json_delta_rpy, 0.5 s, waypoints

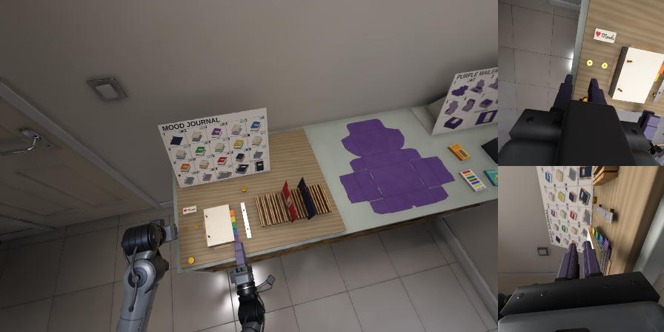R 318 38 875, 98 21 -2, 2 -18 -98, 13. L 354 279 946, 25 5 -97, 21 -98 0, 30. Base. Head 0 62. Camera 224 0 1689, 47 0 -88, 0 -100 0

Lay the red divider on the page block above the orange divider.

{"right": {"position": {"x": 23.7, "y": -93.6, "z": 13.6}, "rotation": {"roll": -31.0, "pitch": -7.3, "yaw": 2.3}}, "left": {"position": {"x": 0.2, "y": -0.1, "z": 0.0}}, "base": {"forward": 0.0, "left": 0.1, "turn_left": 0.0}}
